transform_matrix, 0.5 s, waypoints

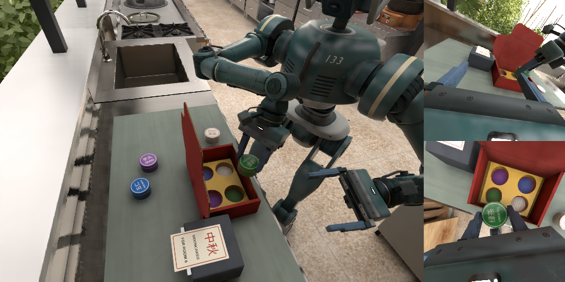R 453 83 139, 34 3 -94, 11 -99 1, 55. L 417 271 151, 84 -54 -7, -52 -83 20, 110. Base. Camera 795 311 588, -48 -54 -69, -77 64 4
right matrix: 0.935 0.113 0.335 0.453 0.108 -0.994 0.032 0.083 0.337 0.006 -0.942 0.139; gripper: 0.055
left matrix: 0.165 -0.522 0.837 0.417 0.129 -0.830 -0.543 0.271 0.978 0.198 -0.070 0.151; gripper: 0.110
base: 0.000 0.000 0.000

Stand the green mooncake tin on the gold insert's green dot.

right matrix: 0.936 0.115 0.334 0.494 0.110 -0.993 0.034 0.088 0.335 0.005 -0.942 0.114; gripper: 0.047
